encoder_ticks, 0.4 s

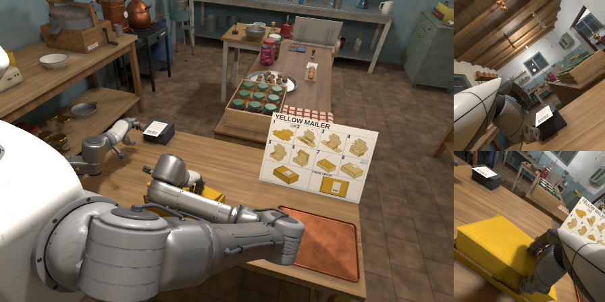R joints 50 32 -81 125 20 -95 95, 487 -11 127, -9 0 -100, 99 6 -9, 67, tips 13 16 136, 24 97 137, 6 101 136, -11 103 131. L joints 8 51 -40 105 -42 -50 97, 632 362 154, 65 13 -75, -73 -16 -66, 48, tips 13 -19 134, 25 -83 136, 6 -83 136, -11 -83 131. Torso joints 810. Base. Camera -33 -444 885, 68 37 -63, 51 -86 5
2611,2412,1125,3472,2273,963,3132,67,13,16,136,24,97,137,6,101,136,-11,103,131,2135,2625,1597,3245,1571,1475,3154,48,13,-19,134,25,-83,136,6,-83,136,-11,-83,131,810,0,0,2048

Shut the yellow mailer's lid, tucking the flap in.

2650,2583,1148,3501,2424,1249,2821,38,13,27,133,24,79,135,6,84,135,-11,90,131,2174,2588,1604,3141,1553,1511,3178,48,13,-19,134,25,-82,136,6,-83,136,-11,-83,131,812,0,0,2048
